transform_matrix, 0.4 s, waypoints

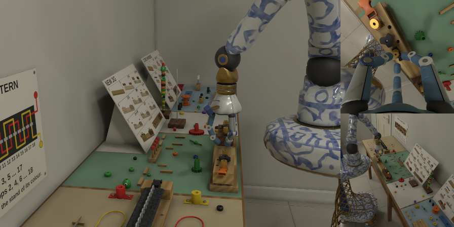R 355 99 115, 0 0 -100, 47 -88 0, 22, tips 0 -19 146, 17 9 147, -16 9 147. Base. Camera 349 1173 503, 15 -95 -27, -99 -16 -1
matrix: 0.884 0.467 0.001 0.355 0.467 -0.884 0.000 0.099 0.000 0.000 -1.000 0.115; gripper: 0.022; thumb: 0.000 -0.019 0.146; index: 0.017 0.009 0.147; middle: -0.016 0.009 0.147
base: 0.000 0.000 0.000

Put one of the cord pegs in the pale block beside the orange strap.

matrix: 0.962 0.272 -0.002 0.500 0.272 -0.962 -0.005 0.054 -0.003 0.005 -1.000 0.115; thumb: 0.000 -0.020 0.147
base: 0.000 0.000 -0.001
